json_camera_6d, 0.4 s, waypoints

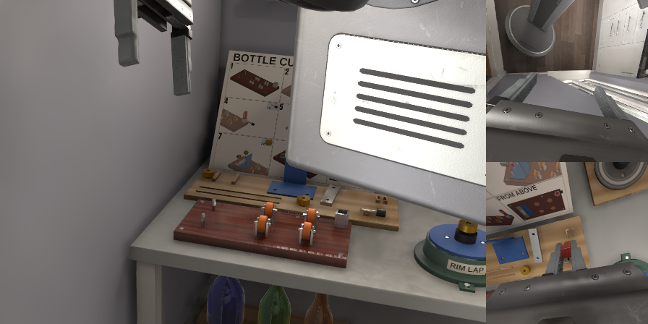R 284 5 1151, 2 78 62, 97 14 -21, 15. L -98 -104 647, 7 98 -19, -36 -15 -92, 110. Camera 1358, 5 -93 -35
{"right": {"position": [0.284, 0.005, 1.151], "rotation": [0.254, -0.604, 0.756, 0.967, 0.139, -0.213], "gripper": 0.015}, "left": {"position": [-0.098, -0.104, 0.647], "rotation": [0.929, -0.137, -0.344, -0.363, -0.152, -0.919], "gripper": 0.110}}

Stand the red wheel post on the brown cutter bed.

{"right": {"position": [0.203, 0.013, 1.051], "rotation": [0.245, -0.606, 0.757, 0.969, 0.135, -0.206], "gripper": 0.007}, "left": {"position": [-0.099, -0.104, 0.646], "rotation": [0.929, -0.138, -0.344, -0.363, -0.150, -0.920], "gripper": 0.110}}
